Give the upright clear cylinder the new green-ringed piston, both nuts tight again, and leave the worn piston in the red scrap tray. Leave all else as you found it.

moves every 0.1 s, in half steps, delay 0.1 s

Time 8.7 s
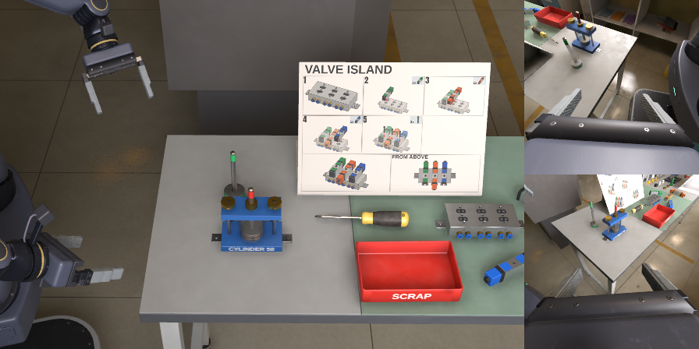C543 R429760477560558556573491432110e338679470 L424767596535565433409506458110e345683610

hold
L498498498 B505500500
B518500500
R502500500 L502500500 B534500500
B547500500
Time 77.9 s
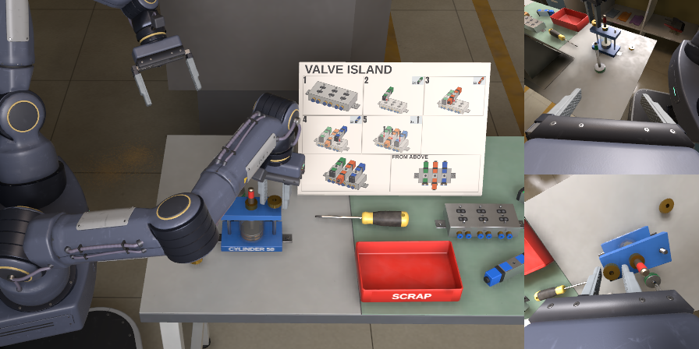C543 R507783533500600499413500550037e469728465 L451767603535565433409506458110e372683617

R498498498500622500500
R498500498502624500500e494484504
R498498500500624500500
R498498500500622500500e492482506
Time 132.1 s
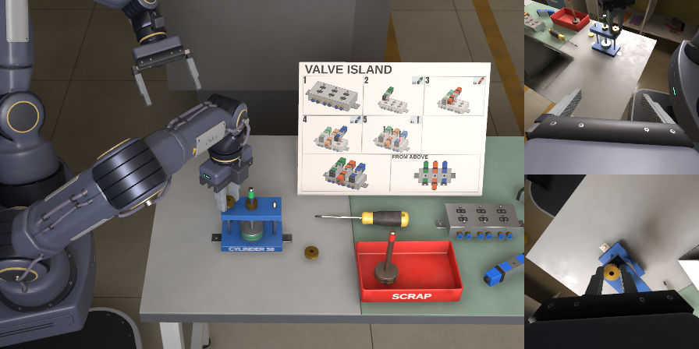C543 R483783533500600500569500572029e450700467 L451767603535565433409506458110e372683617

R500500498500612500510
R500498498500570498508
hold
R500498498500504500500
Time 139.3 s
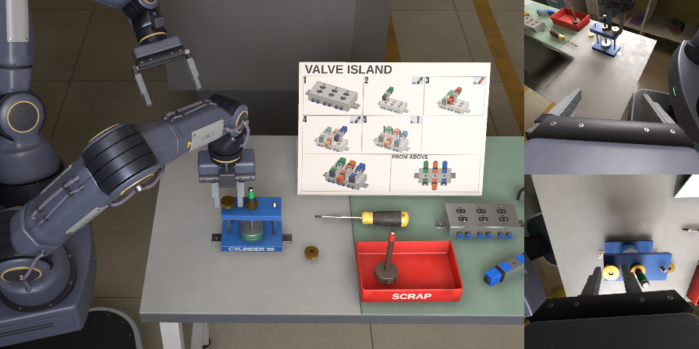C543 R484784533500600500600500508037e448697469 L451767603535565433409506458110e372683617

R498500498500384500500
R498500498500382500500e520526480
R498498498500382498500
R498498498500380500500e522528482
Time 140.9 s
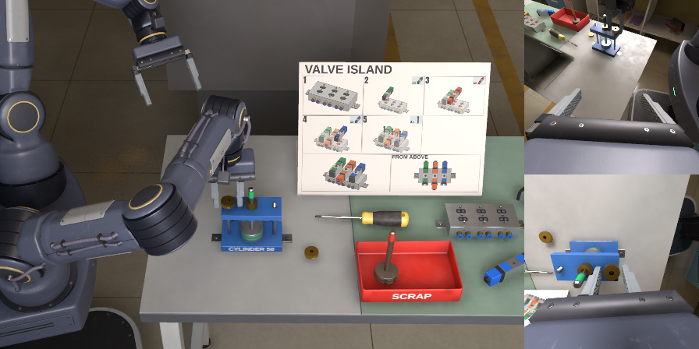C543 R483784533500600500402500481037e462718458 L451767603535565433409506458110e372683617

R498500500500382500500
R498500500500380500500e516534498
R498500500500380500500
R498500498500380500500e514534498
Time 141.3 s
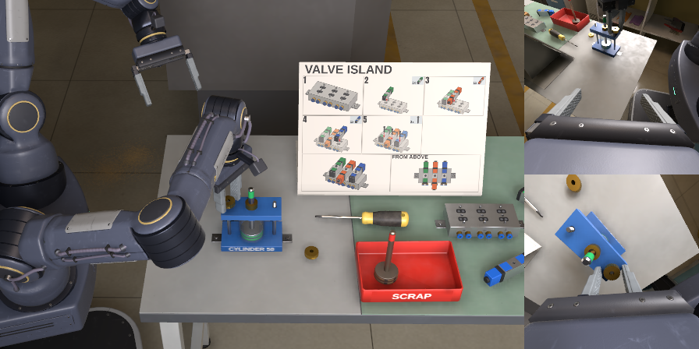C543 R483784533500600500448500414037e465724457 L451767603535565433409506458110e372683617

R498498498500384498500
R498498498500390498463e512530500
R498498500500428500500
R500500500500472500500
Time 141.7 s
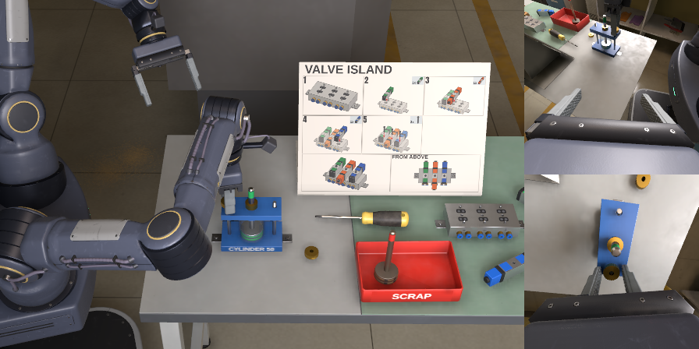C543 R483784533500600500529500404037e467730457 L451767603535565433409506458110e372683617

hold
hold
hold
R498500500500508500500
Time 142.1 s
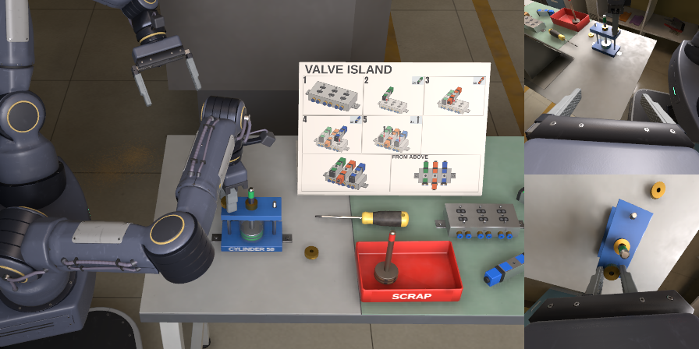C543 R483784533500600500541500409029e468732457 L451767603535565433409506458110e372683617

R498500500500548500500
R498500500500590500500e492480500
R498500500500614500500
R498500500500616500500e490474502
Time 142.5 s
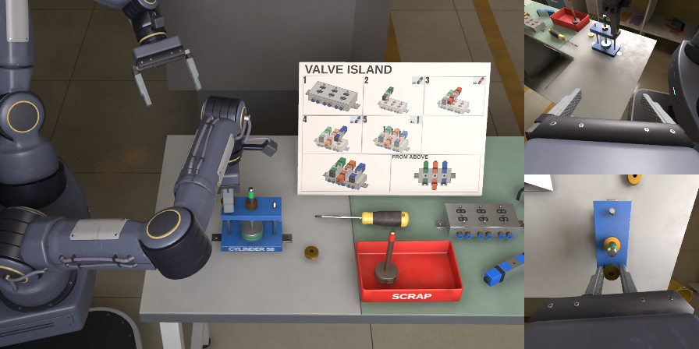C543 R483784533500600500499500400029e467729457 L451767603535565433409506458110e372683617

R498500500500616500500
R498500500500620500500e488472504
R498500500500618500500
R498500500500618500500e486472506
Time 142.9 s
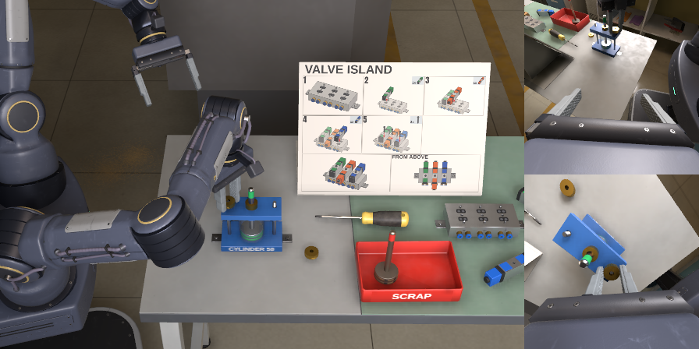C543 R483784533500600500418500442029e464721458 L451767603535565433409506458110e372683617

R498500500500618500500
R498500500500618500500e486472508
R498500500500618500500
R500500500500620498500e486472510
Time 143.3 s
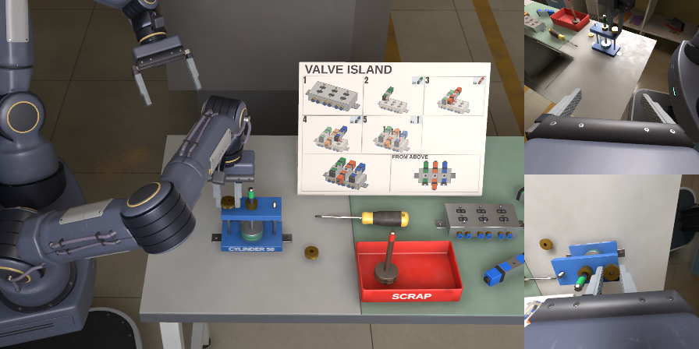C543 R483784533500600500401500512029e461716459 L451767603535565433409506459110e372683617

R500500500500620498500
R500500500500616498500
R500500500500616498500e484472512
R500500500500618498500
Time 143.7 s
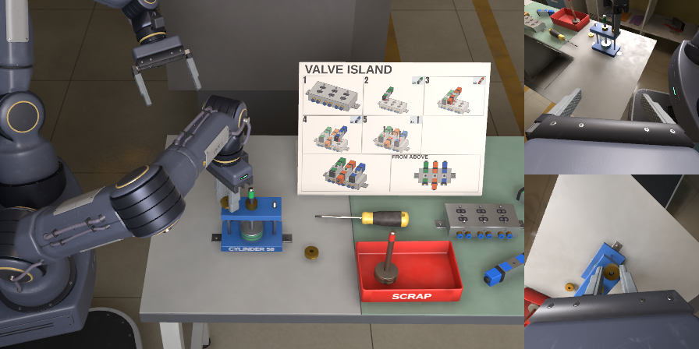C543 R483784533500600500453500588029e457708462 L451767603535565433409506458110e372683617

R500500500500618498500
R500500500500620500500e482474516
R500500500500618500500
R500500500500618498500e484478516
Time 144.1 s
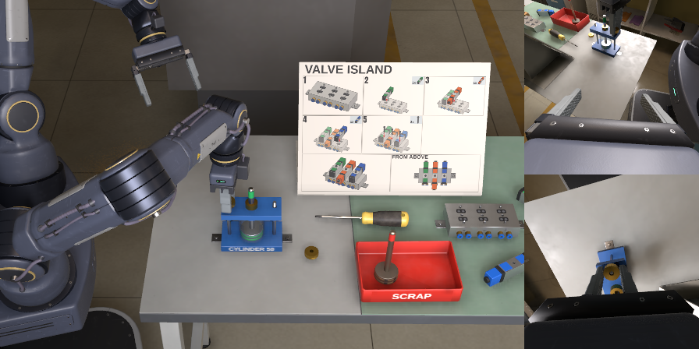C543 R483784533500600500524500597029e454704464 L451767603535565433409506458110e372683617

R500500500500620498500
R500500500500620500500
R500500498500618500500e484480518
R500500498500610500510
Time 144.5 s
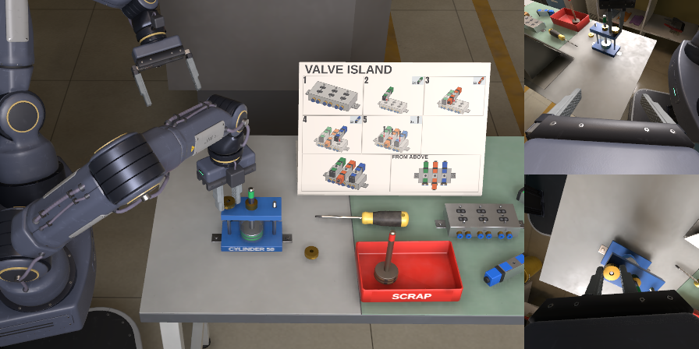C543 R483784533500600500593500536029e449698468 L451767603535565433409506458110e372683617

R500500498500570500508
hold
R500500498500504500500
hold
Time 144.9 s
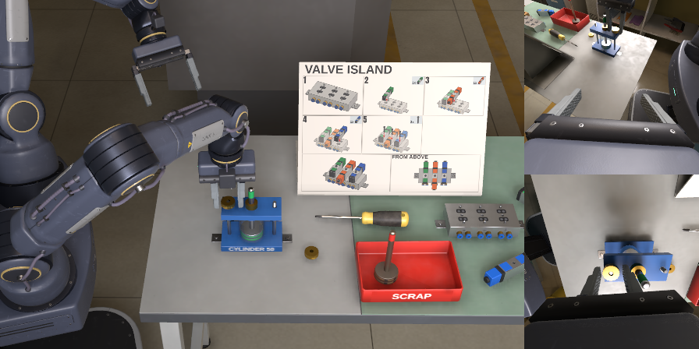C543 R484784533500600500600500506039e448696470 L451767603535565433409506458110e372683617

R496498500
hold
hold
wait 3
R498498498500454498500e510512490
